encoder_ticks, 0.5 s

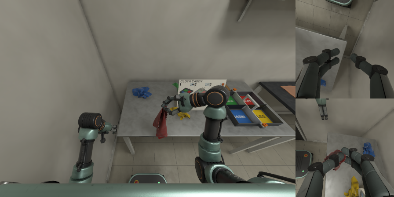R joints 14 4 134 51 -112 28, 444 -93 1192, 32 66 -68, 92 -3 40, 0, tips 0 -9 144, 12 0 147, -12 4 146. L joints -7 6 129 8 -110 -73, 389 242 989, 19 -4 -98, -21 97 -8, 24, tips 0 21 146, 12 -19 146, -12 -20 146. Torso joints 851. Base. Head 0 49. Camera 130 -1 1610, 66 0 -75, 0 -100 0
2211,2097,3577,2624,772,2369,0,0,-9,144,12,0,147,-12,4,146,1965,2111,3515,2138,793,1220,24,0,21,146,12,-19,146,-12,-20,146,851,0,0,2048,2048,2601

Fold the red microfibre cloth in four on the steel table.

2255,2061,3516,2574,753,2481,0,0,9,135,12,-16,138,-12,-11,139,2051,2191,3428,2363,784,1479,26,0,22,146,12,-21,146,-12,-21,146,851,0,0,2048,2048,2602
